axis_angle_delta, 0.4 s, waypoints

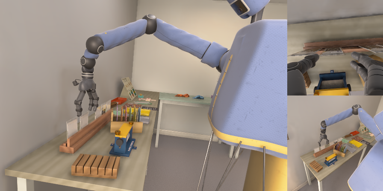R 823 78 167, 0 0 -100, 0 -100 0, 96, tips 0 -60 177, 15 58 178, -15 59 178. Camera 299 844 428, 25 -95 -17, -96 -27 9

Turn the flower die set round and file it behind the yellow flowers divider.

position: 0.1 -0.6 0.3; gripper: 9.7; thumb: 0.0 0.0 0.0; index: 0.0 0.0 0.0; middle: 0.0 0.0 0.0
